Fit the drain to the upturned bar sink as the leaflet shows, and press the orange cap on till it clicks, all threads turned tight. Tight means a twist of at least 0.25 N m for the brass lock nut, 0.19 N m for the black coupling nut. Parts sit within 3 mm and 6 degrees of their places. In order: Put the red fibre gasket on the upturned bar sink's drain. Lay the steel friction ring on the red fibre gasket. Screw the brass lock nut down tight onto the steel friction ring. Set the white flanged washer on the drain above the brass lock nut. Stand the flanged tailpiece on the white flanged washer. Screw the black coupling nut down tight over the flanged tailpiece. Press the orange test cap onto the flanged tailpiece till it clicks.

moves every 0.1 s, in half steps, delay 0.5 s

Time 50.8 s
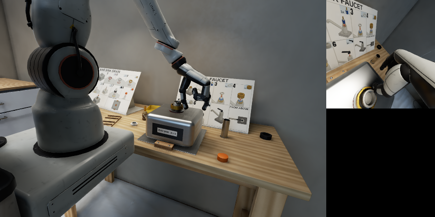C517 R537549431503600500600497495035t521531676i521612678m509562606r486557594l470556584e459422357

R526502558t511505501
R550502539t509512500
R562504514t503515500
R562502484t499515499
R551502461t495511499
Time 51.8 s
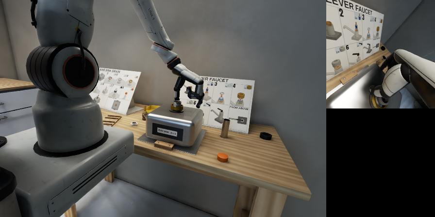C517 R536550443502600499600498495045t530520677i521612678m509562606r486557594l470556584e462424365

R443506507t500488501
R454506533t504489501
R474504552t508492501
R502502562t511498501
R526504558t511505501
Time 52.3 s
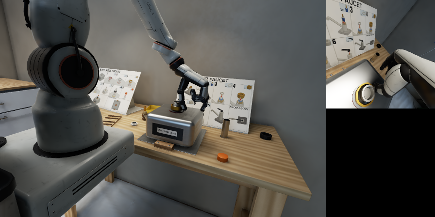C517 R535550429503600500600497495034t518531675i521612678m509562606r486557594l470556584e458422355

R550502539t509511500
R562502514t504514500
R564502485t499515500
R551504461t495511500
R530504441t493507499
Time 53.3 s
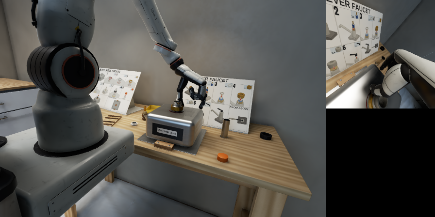C517 R538550441502600500600498495041t529525677i521612678m509562606r486557594l470556584e463424364

Rt502490501
Rt504494500
Rt505495500
Rt506497500
R486502502t506497501
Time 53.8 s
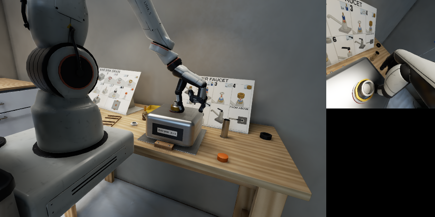C517 R533550428503600500600497496039t518527676i521612678m509562606r486557594l470556584e457422355

R461502510t506497501
R452502527t507497501
R465500547t508499501
R491500561t508503500
R518502561t508508500
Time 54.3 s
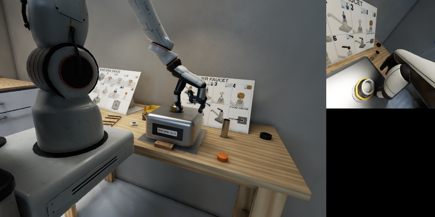C517 R533551428503600500600497496046t518519676i521612678m509562606r486557594l470556584e457422355

R542502546t506513500
R560502524t502516500
R565500495t498516500
R558502469t495513499
R538502448t493507499
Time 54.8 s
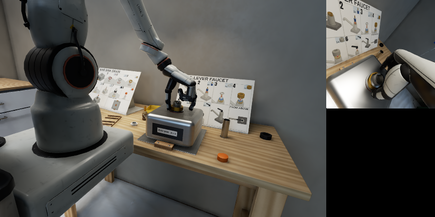C517 R524551437503600499600497496057t519509677i521612678m509562606r486557594l470556584e457422358

R515502436t493501500
R489502438t494497500
R466504449t495493500
R450504470t498492500
R442504495t500489501
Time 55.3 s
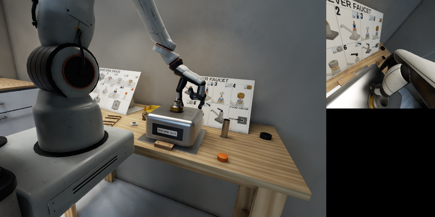C517 R538551442502600499600498495039t528526677i521612678m509562606r486557594l470556584e463424365

R450504524t503489501
R465504547t507490501
R490502560t510495501
R518502561t512503501
R543502547t508510501
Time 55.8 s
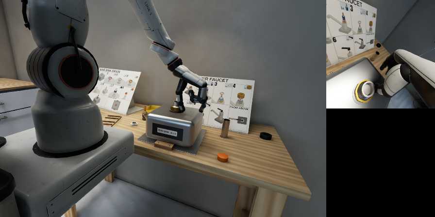C517 R533551428503600500600497496036t518529675i521612678m509562606r486557594l470556584e457422355

R561502526t503515500
R563500496t499516500
R557500468t495514499
R538502448t493509499
R516504434t492503500
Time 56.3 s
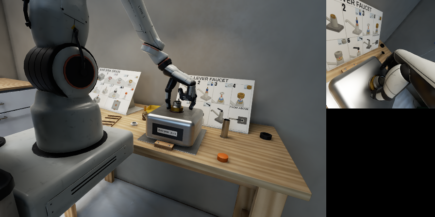C517 R525551440503600499600497496059t522507676i521612678m509562606r486557594l470556584e458423360

R488504435t493497500
R464504448t494493501
R449502472t498492501
R444504496t500491501
R452504523t503490500
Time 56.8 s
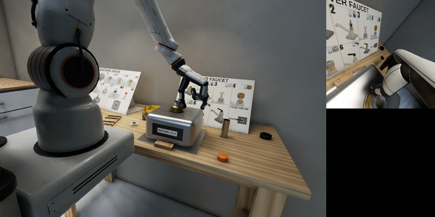C517 R539550439502600500600498495037t528528676i521612678m509562606r486557594l470556584e463424363

R463504546t507487501
R490502560t510492501
R517502563t513500501
R543502549t510508500
R559500526t505514500
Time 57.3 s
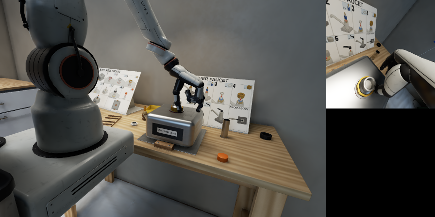C517 R530550428503600500600497496036t515529676i521612678m509562606r486557594l470556584e456421354

R563500496t500516500
R558500469t496516500
R541502447t492512500
R516504434t491504500
R488504435t492498500
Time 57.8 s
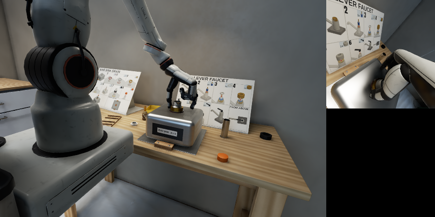C517 R528551443503600499600497496059t525507677i521612678m509562606r486557594l470556584e459423363

R464504448t494494500
R448502478t497493500
R443504511t500491500
R440504534t504488501
R436504542t508484502
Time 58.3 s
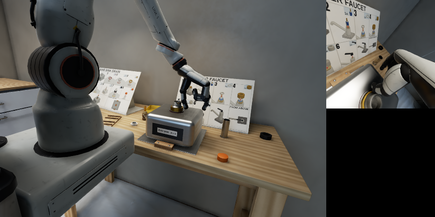C517 R540550435502600500600498495036t525530676i521612678m509562606r486557594l470556584e462423361

R450502537t518482503
R481502515t512495501
Rt502502500
Rt498505500
Rt498505500
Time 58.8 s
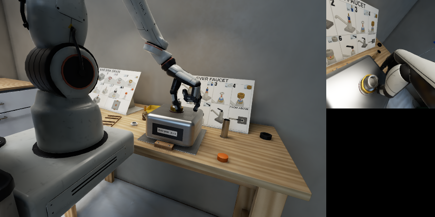C517 R527550431504600499600496496034t506532674i521612678m509562606r486557594l470556584e456422355

Rt499503500
Rt500503500i500497500
Rt500505500i500495500
Rt500505500i500495500
Rt500505500i500495500
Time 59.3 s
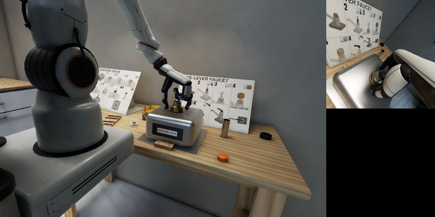C517 R519551436503600500600497496048t522518677i521612678m509562606r486557594l470556584e455422356

Rt500504500i500495500
Rt500505500i500495500
Rt499500500i500495500
Rt500502500i500499500
Rt501514497i501487497m500500497r500500497l500500499
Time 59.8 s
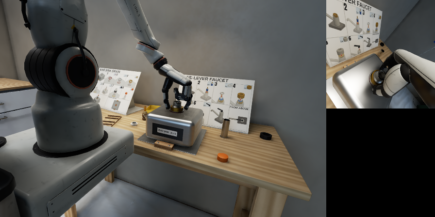C517 R519551436503600500600497496039t522524677i522608678m509562606r486557594l470556584e455422356

R504502497t502527494i503475494m500499495r500500496l500500496
R504502497500502500500t503534491i504469491r500500496l501501496
R504502497500512500500t502533492m500500495r500500496l501501496
R505502498500520500500t502533492i503468491m500500495r500500496l501501497
R505500498499522502500t504533492m501500496r500501496l501501497
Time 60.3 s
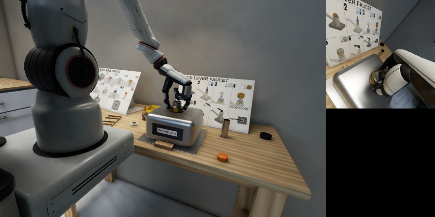C517 R519551436503600500600497496035t521526677i522603678m509562605r486557594l470556584e455422356

R505500496499522502500m501500496r500501496l500501497
R503502495500524500500t509534492m500500496r500501496l500501497
R503502495500524500500t511534492m500500496r499501496l500501497
R500500496500490500500i503469491m500501497r499501497l500501497
hold
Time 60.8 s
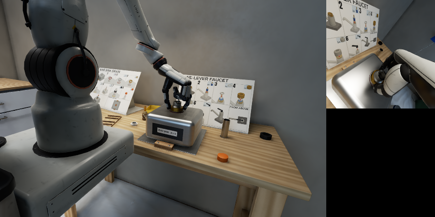C517 R519551437503600500599497488032t519529676i522601678m509561598r486557587l470557578e456422358

Rt511533492m500502498r500502498
hold
hold
Rt504517497i501484497
R502498496t499500500i500499500m500499501r500499500
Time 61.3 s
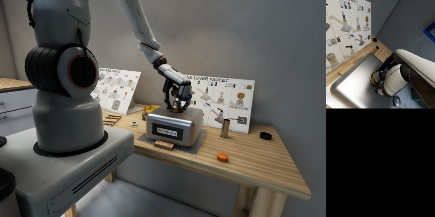C517 R519551437503600499598497478031t517529676i522602678m509561591r486558581l469559573e456422360

Rt500499500i500501500
R504502497t500498500i500501500
R504502497t501498500i500501500
R504500497t501497500i500501500
R504492497t501493500i500508500m500499506r500498503l500498504
R504482497t502493500i500510500m500499509r500498508
R504470497t502496500i500506500m500500509r500499506l501496505
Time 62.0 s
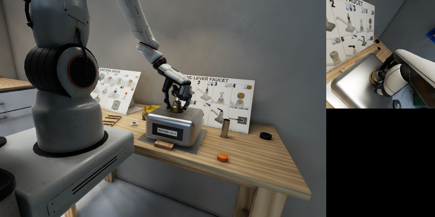C517 R519550437503600500598497481035t518528677i522605678m509562590r486559580l469559572e456422359

R504462497i500501500m499500508r500500504l501498506
R505466498r500500503l501499505
R505478496m500500504r500500503l500501504
R504492497i500499500r500500503l501500503
Rr500500503
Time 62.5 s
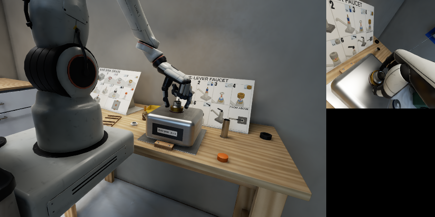C517 R519548437503600500598497480045t520521677i522613678m509561596r486557584l469557576e455422358

R504502497r500500503l500500502
Rl500500501
hold
Rt500497501i499505501
Rt500486502i499517501
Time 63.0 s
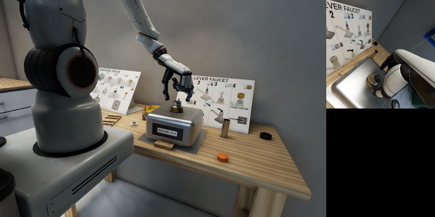C517 R519540437503600500598497480047t521519677i522614678m509561605r486557590l470556583e453421353

Rt500475501i500527500
Rt501472498i501525498
Rt501481496i501516496
Ri500507498
hold
hold
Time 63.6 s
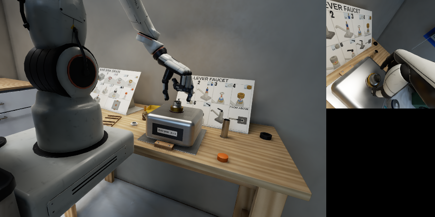C517 R519540437503600500598497480056t521514678i521621679m509561605r486557593l470555585e453421354

hold
R504492497t499511502i500495502
R503478499t499517502i500489502
R497456501t500517501i500488501
R486442506500496500500t501512500i500492499
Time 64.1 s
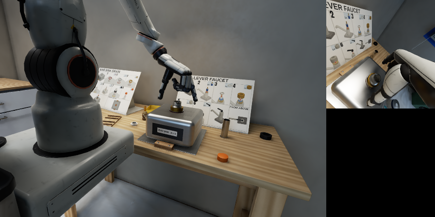C517 R519540437503600500598497480098t522485675i521649676m509561605r486557593l470555585e453421354

R466446514499492502500t500511500i500495498
R446462522499490502500t500513500i500492499
R423490532499486502500t500512499i500488500
R406518539499482502500t500510496i500487500
R400544541499482502500t500508492i500487497
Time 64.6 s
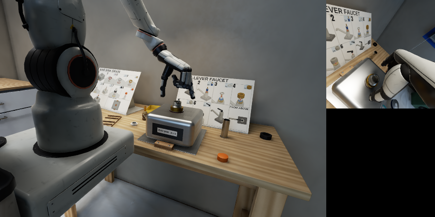C517 R518535437503600500598497480076t521501677i521636680m509561605r486557593l470555585e452421351

R403560540501482503500t501509485i500487490
R407572538501482503500i501488482
R410580535501484503500t501503491i502491483
R416586533501484503500t501504493i501497491
R426586530503486504500t501503496i501498497
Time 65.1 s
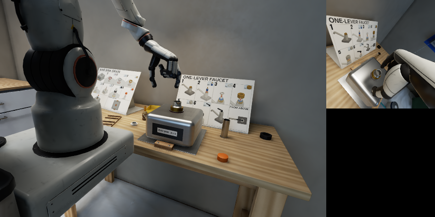C517 R501528445504600500600496491049t521520675i521620678m509561605r486557593l470555585e449421346

R442580522503488504500t500502497i500499499
R460566513501492503500t501500499
R479548505501494503500t500500499
R493530501
R499516497
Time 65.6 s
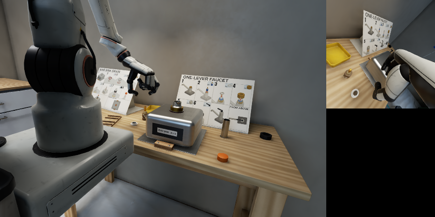C517 R475547457505600499600495506029t523531658i523601657m509561605r486557593l470555585e448422361

hold
hold
hold
hold
hold
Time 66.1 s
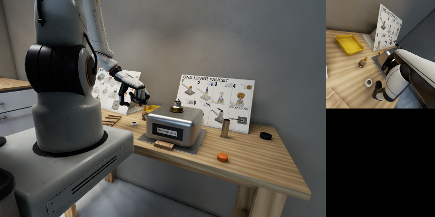C517 R465563461504600500599496513027t524532655i523600656m509561605r486557593l470555585e445426373

R504498500
hold
hold
hold
R504508497
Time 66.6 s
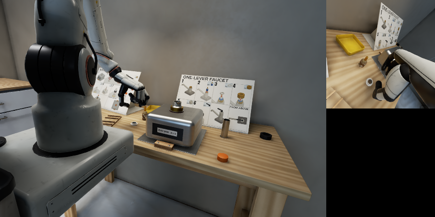C517 R465563461504600500599496513027t524532655i523600656m509561605r486557593l470555585e445426374

R505520496
R505538496
R504552497
R504568497
R504574497
